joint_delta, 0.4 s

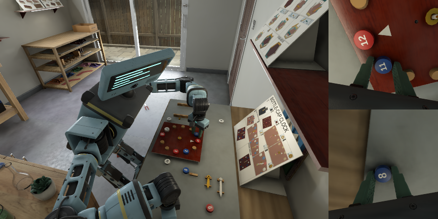R joints 120 78 -82 117 -88 96 17, 432 -402 881, -1 -1 -100, -38 93 0, 31. L joints 123 22 -82 97 91 -98 -48, 504 63 901, 0 1 -100, -84 55 1, 36. Torso joints 328. Base. Camera 508 -685 1606, -21 78 -59, 97 24 -3

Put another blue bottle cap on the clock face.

R506498505498506509501494 L504500504496504495497510 B500500500
